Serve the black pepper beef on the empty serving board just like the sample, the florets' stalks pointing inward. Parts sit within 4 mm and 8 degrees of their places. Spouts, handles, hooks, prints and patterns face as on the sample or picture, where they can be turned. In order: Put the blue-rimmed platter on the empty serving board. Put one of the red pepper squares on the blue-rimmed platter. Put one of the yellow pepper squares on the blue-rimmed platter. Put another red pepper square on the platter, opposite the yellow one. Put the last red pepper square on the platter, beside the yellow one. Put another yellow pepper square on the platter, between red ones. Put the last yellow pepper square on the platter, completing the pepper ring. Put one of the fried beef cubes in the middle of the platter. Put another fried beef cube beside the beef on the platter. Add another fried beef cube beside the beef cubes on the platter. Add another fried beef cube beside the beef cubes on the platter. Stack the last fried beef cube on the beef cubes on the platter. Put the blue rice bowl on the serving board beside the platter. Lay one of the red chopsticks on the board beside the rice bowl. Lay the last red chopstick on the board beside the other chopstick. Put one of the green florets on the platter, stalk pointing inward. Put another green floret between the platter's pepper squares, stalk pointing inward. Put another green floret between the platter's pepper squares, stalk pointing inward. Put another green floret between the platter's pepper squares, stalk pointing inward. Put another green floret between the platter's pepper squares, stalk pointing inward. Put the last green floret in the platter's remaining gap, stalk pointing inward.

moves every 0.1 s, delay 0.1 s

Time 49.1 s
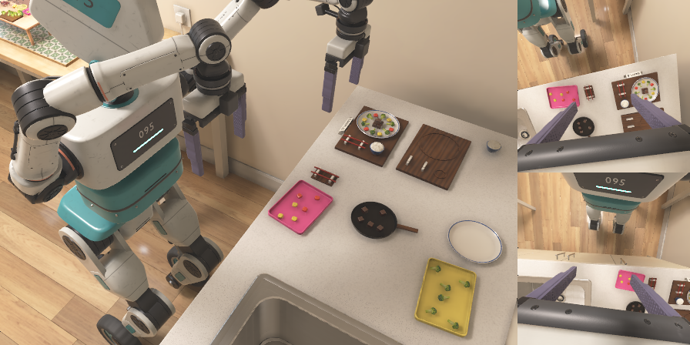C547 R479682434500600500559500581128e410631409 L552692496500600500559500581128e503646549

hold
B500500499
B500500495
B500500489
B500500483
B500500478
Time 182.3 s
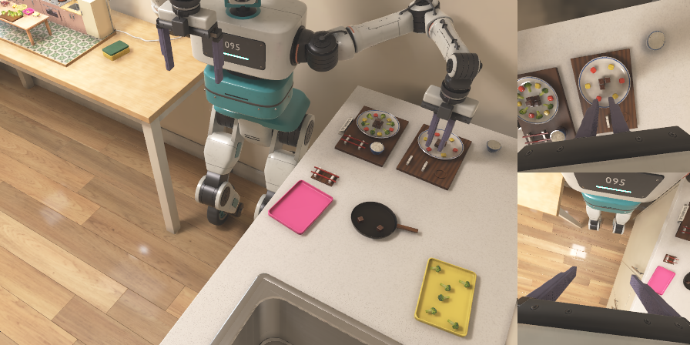C547 R460682505500600500591500459128e421631567 L621738493500600500582500443023e621679567

L472495460500506500500
L472495459500507500500
L472497458499507500500e502513453
L472498459499507500500
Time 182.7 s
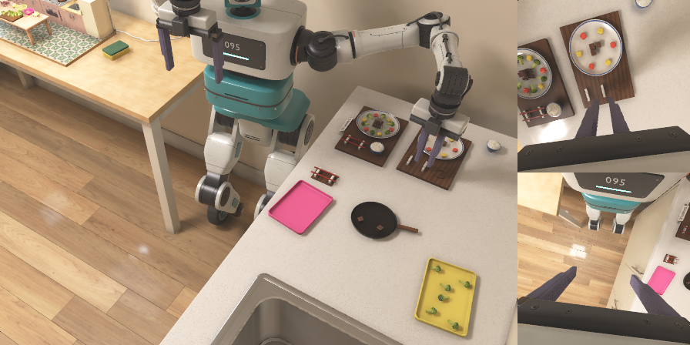C547 R460682505500600500591500459128e421631567 L608736475500600500576500435023e622682547

L471498459500508500500
L471498459500508500500
L471499459499508500500
L473499461499507500500
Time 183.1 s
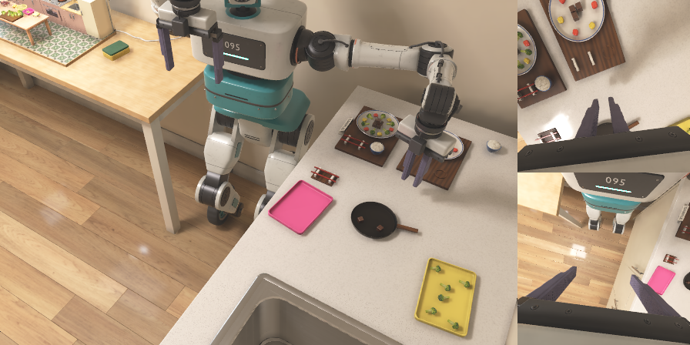C547 R460682505500600500591500459128e421631567 L595735457500600500568500427023e618693524

L477500468500505500500
Re500500501 L482501474500504500500e483510471
L484500478499504500500e486501478
L483499477499504500500e486499479
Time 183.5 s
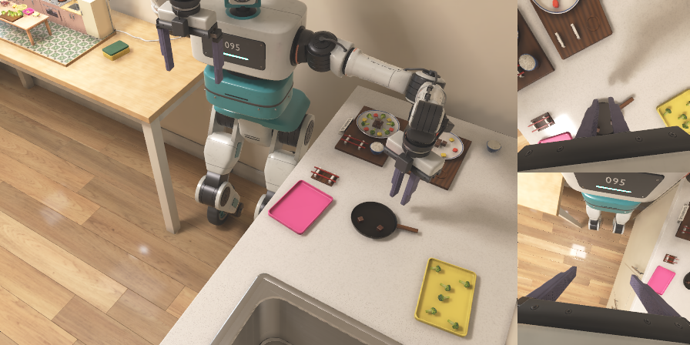C547 R460682505500600500591500459128e421631567 L586735445500600500563501422023e609699509

L480503473499504500500e482500476
L480505472499503500500e479501475
L484509479500502500500e483503481
L488512487
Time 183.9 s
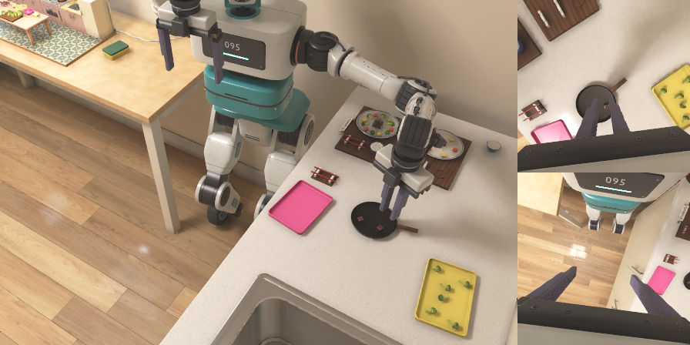C547 R459682505500600500591500459128e421631567 L578737434500600501559501419023e600699499

L493512493
L496510497
hold
hold
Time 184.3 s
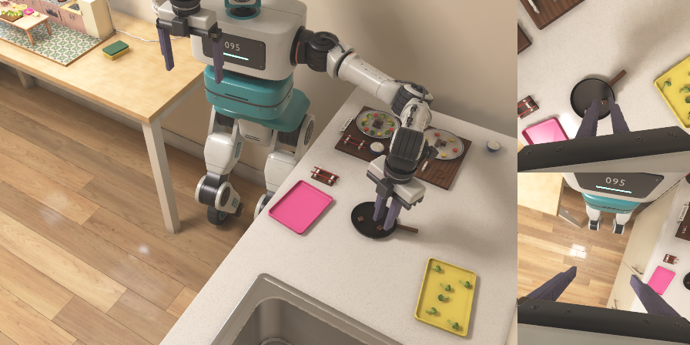C547 R460682505500600500591500459128e421631567 L576741432500600501559501419023e599701498

hold
L500503499499499500497
L500507499499498499496
L500508499
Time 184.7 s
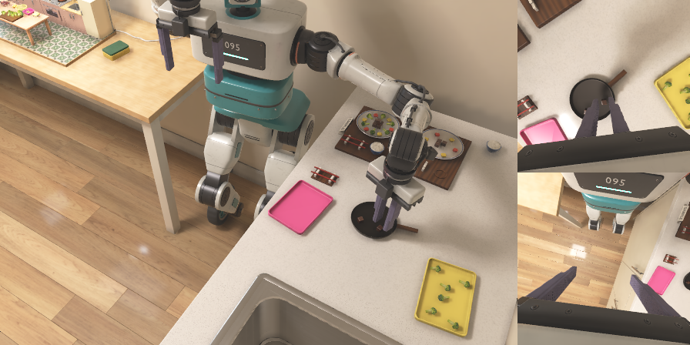C547 R460682505500600500591500459128e421631567 L576742432500600499560499420023e600701498

L500507500500499500500
L500505500500499500497
L500503500
hold
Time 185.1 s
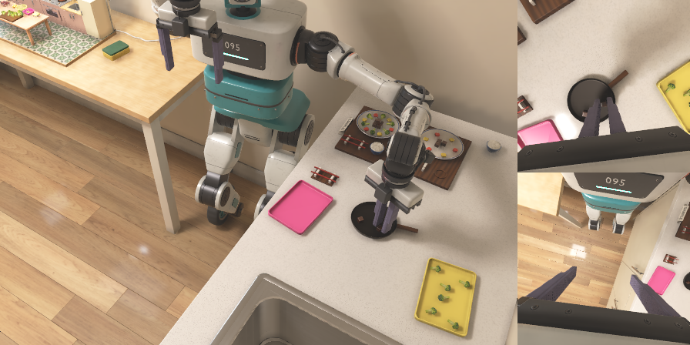C547 R460682505500600500591500459128e421631567 L576745432500600499561499421016e600702499

hold
L500500500500500500497
hold
L500500500500500500497
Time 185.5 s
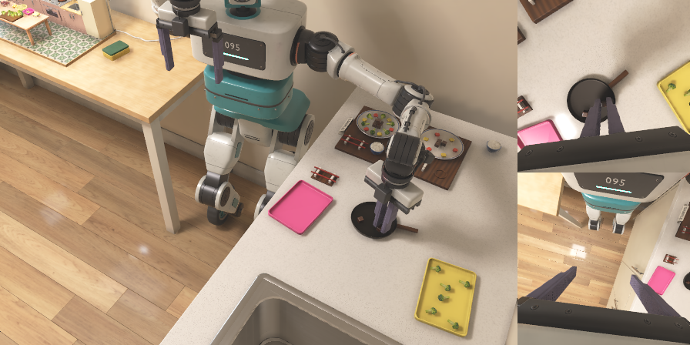C547 R460682505500600500591500459128e421631567 L576745432500600499561499421012e600702499

hold
L500499500
L502495502
L504491505
L510489513
L517490522500499500500
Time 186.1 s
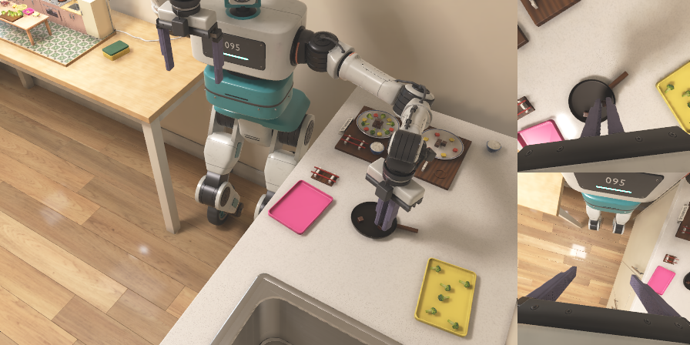C547 R459682505500600500591500459128e421631567 L577742433500600499561499421012e602701501

L522492528500497500500
L523493530501497501500
L523494530501497501500
L523494530501496500500
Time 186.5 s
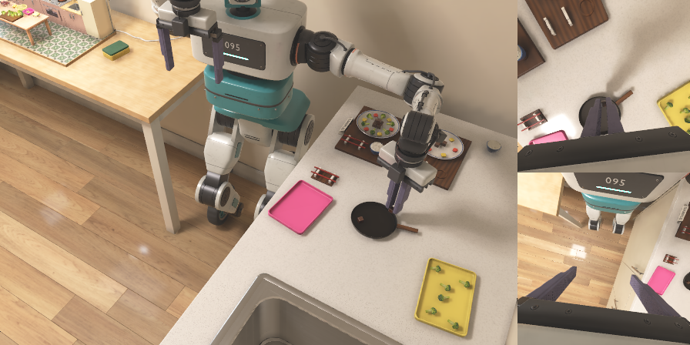C547 R460682505500600500591500459128e421631567 L587739446500600499564499423012e612698514

L524495531501495500500
L524495530500494500500
L523496530500494500500
L523496530501495500500
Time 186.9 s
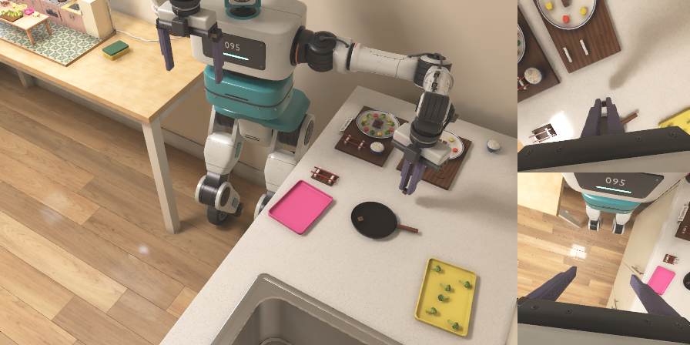C547 R460682505500600500591500459128e421631567 L598736459500600499570499428012e620692529

L524496530501495501500e509493535
L524496531500494501500e507492537
L523497531500494500500e504484539
L523497530501494500500e500477537
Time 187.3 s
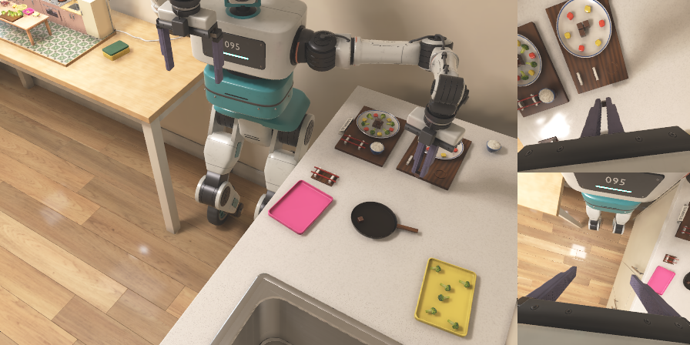C547 R460682505500600500591500459128e421630567 L608735472500600499576500435012e623687546

L523496529501495500500
L524497530500495500500
L524498531500495500500
L524498530500496500500
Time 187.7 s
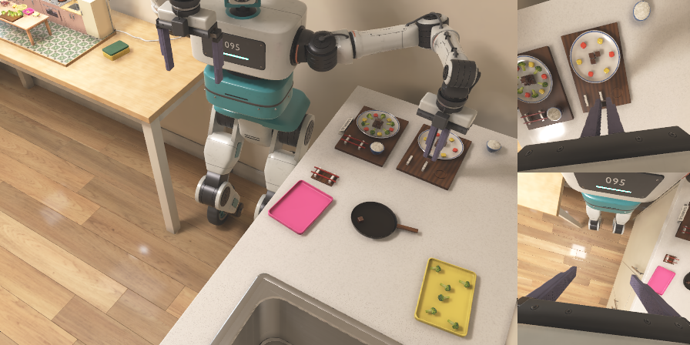C547 R460682505500600500591500459128e421631567 L619734486500600499581500441012e622682562

L524499530501497500500
L523501529501498500500
L519504525500498500500
L515506520
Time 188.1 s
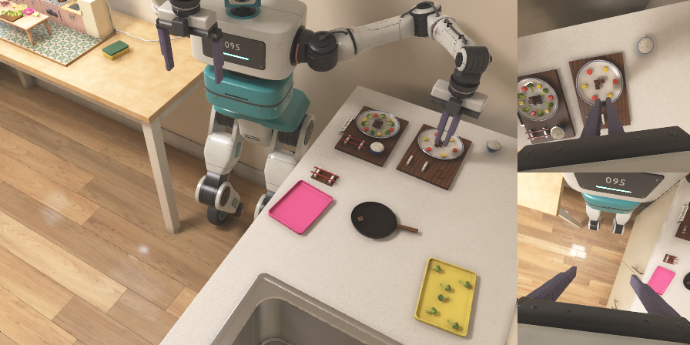C547 R460682505500600500591500459128e421631567 L629734499499600499583500445012e620681573

L509509511
L503510503501500499500
L500507500
hold
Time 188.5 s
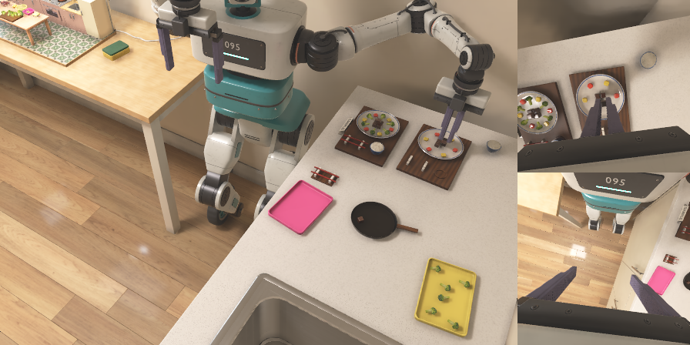C547 R460682505500600500591500459128e421631567 L632737503500600500584500445012e619682576

hold
hold
L500503499
L500507499
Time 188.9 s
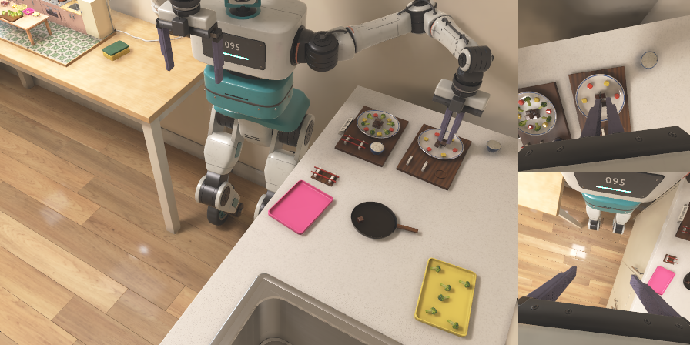C547 R459682505500600500591500459128e421631567 L632738503500600500584500445012e619682576

L499508500
L500506500
L500504500
L500503500500500500505
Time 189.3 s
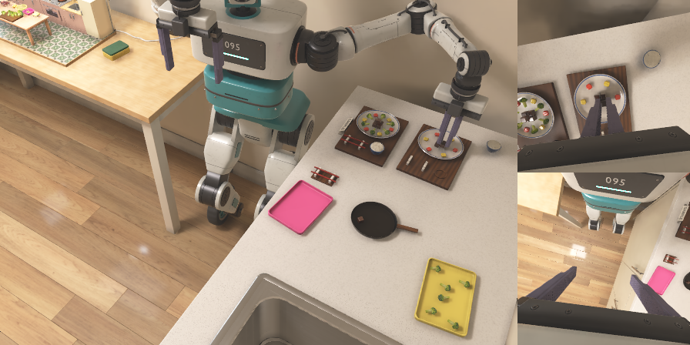C547 R460682505500600500591500459128e421631567 L632741502500600500584500445012e619683576

L500502500
hold
hold
L500499500500500500507
